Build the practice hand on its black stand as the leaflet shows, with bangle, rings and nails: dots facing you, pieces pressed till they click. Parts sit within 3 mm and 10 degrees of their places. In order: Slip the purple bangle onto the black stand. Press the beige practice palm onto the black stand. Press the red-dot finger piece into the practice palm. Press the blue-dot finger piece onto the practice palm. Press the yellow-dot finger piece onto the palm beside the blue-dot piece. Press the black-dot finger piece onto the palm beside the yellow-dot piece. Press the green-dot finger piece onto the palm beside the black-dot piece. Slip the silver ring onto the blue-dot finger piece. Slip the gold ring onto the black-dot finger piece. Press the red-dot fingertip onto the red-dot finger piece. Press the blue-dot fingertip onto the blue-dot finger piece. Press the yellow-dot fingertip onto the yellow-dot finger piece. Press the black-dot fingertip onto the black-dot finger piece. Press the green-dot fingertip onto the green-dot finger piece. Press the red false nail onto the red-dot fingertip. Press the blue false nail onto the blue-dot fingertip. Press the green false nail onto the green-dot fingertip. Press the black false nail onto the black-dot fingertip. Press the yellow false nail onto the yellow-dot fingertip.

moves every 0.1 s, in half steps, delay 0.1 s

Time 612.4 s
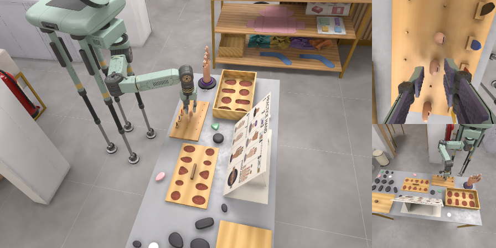C548 R474764507500600500401500511030e384712509

R500524502e502518498
R500510500e498512498
Re502502500
R500500500500500500470
R500500500
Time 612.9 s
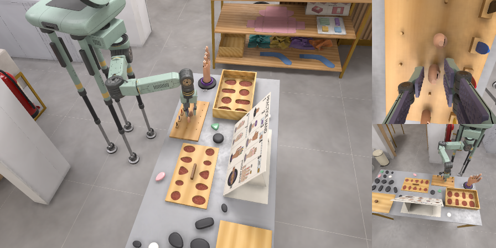C548 R474769507500600500401500511030e384715508

hold
hold
hold
hold
hold
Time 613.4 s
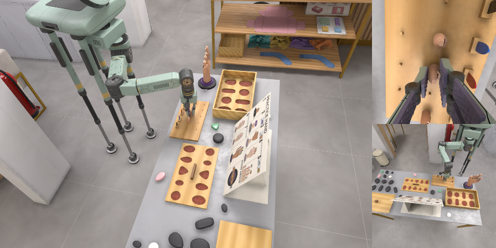C548 R474769507500600500401500511016e384715508

hold
hold
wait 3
R500476500
R501454504
R505436517
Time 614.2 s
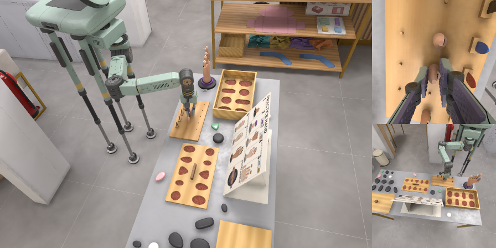C548 R474767507500600500401500511016e384715508

R512432534
R521430557
R528428574
R529430582500498500500
R529430582
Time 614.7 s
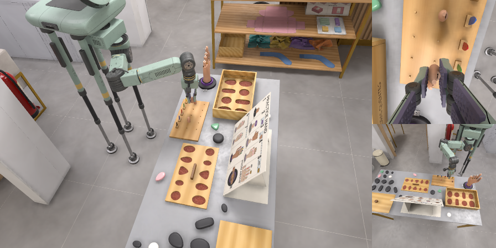C548 R478750518501600500401501511016e389705511

R529430582
R532428584
R531430582
R529430582e553466533
R529430580500498500500
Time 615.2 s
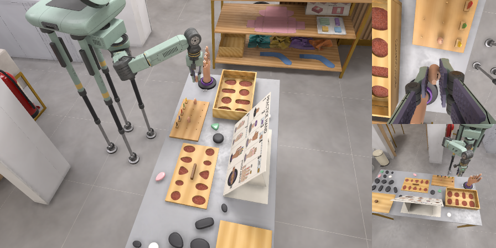C548 R486731540501600500401501510016e401693518

R530430584
R529430582
R529430580
R529432580
R528438576
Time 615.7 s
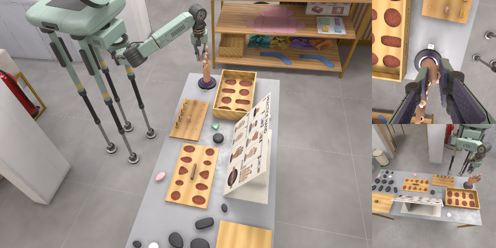C548 R494713561500600500400500509016e415683530

R525458569
R521482557
R516518540
R511542528
R506550513
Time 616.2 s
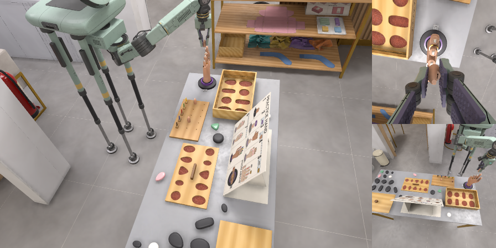C548 R500705577501600500400501509016e424678541

R503544504
R500528498
hold
hold
hold
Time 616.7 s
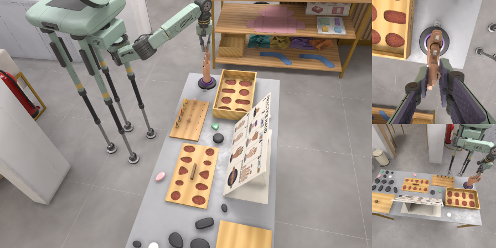C548 R500714579501600500400501509016e424681538

R502502502500498502500
R504504501
R504506501
R502506500
R500510500
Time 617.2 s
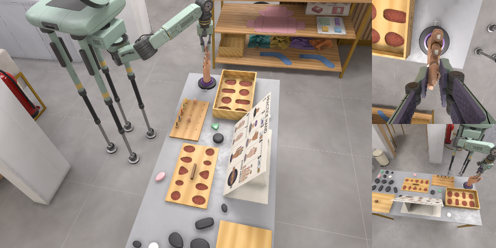C548 R501714579500600500400500508016e425682539

R500514498
R500518500
R500520500
R500526500
R500528500
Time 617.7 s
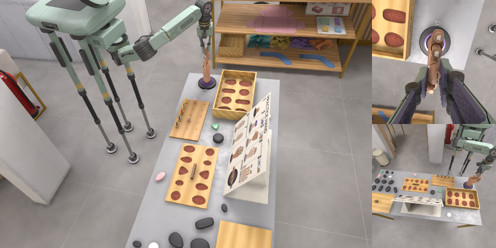C548 R501717579501600500400501508016e425683538

R500522500
R500520500
R500514500
R500506500
R500500500
R500498500
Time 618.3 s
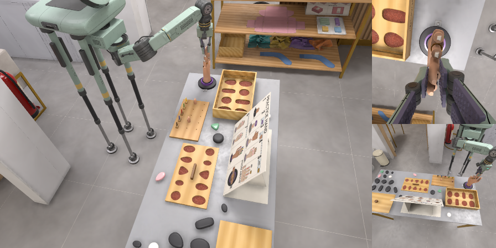C548 R501718579500600500400500509016e425683538

R500496500
Re504504499
hold
hold
R500500500
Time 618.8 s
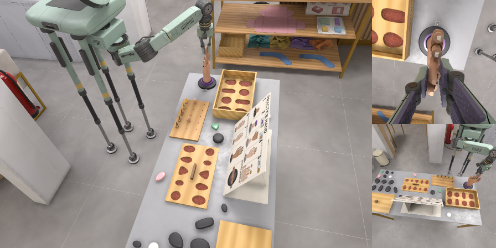C548 R501718579500600500400500508016e425684538

hold
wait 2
R500500500500500500510
R500500500500500500508
hold
hold
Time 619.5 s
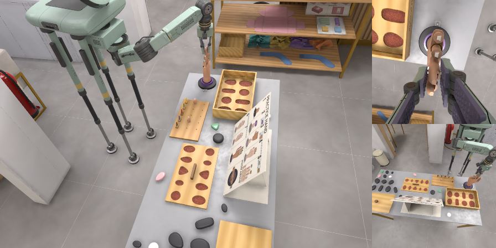C548 R501718579500600500400500508022e425684537

R500498500
R500480500
R500458500
R497442496
R494438491500500500506
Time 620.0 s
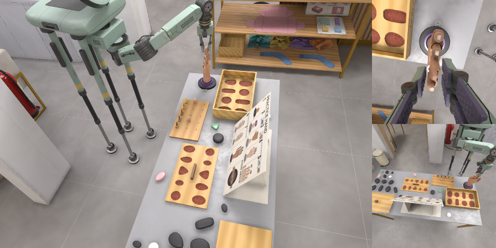C548 R501714579500600500400500508024e426682539

R489454474
R485476454
R477510433
R473538422
R470556414
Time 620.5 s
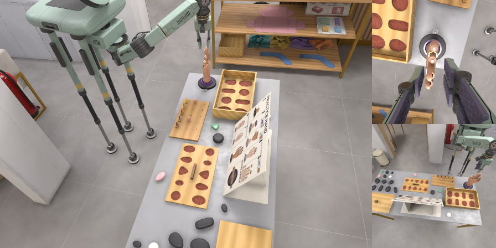C548 R498705570500600500400500508030e421679537

R469562408
R466562407500498500500e447542445
R466560407e448544449
R468562404
R468560406
